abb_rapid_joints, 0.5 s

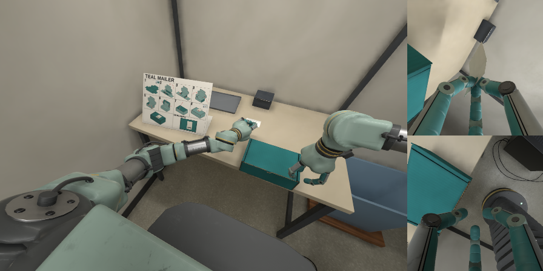R joints 98 35 -110 106 115 -86 -86, 490 -160 184, 4 1 -100, -100 -2 -4, 30, tips 0 -23 147, 20 12 147, -20 12 147. L joints 45 23 -61 89 2 -49 -40, 700 60 163, 92 -28 -28, 38 83 42, 0, tips 0 8 146, 7 -3 147, -5 -1 146. Torso joints 421. Base. Camera 100 33 676, 62 29 -73, 42 -91 0
T_ROB_R: MoveAbsJ [98.1,35.1,-109.8,106.2,114.8,-85.5,-86.2], vmax, fine, tool0;
T_ROB_R: g_MoveTo 30.2;
T_ROB_R: Set_thumb [0.0,-23.2,146.5];
T_ROB_R: Set_index [19.8,11.7,146.8];
T_ROB_R: Set_middle [-19.9,11.6,146.7];
T_ROB_L: MoveAbsJ [44.6,23.1,-61.2,89.0,2.2,-48.5,-40.0], vmax, fine, tool0;
T_ROB_L: g_MoveTo 0.0;
T_ROB_L: Set_thumb [0.0,8.1,146.0];
T_ROB_L: Set_index [6.5,-3.4,146.8];
T_ROB_L: Set_middle [-5.4,-1.4,146.0];
Set_torso [420.8];
Set_base [0.0,0.0,0.0];

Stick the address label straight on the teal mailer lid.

T_ROB_R: MoveAbsJ [90.6,30.1,-101.5,75.5,113.9,-86.3,-119.1], vmax, fine, tool0;
T_ROB_R: g_MoveTo 30.3;
T_ROB_R: Set_thumb [0.0,-22.6,146.2];
T_ROB_R: Set_index [20.1,11.9,146.9];
T_ROB_R: Set_middle [-20.2,11.8,146.9];
T_ROB_L: MoveAbsJ [37.1,11.0,-60.8,101.3,5.2,-74.0,-37.9], vmax, fine, tool0;
T_ROB_L: Set_thumb [0.0,-2.5,140.0];
T_ROB_L: Set_index [-8.7,5.4,136.7];
T_ROB_L: Set_middle [8.8,5.3,137.0];
Set_base [-0.2,0.0,0.0];
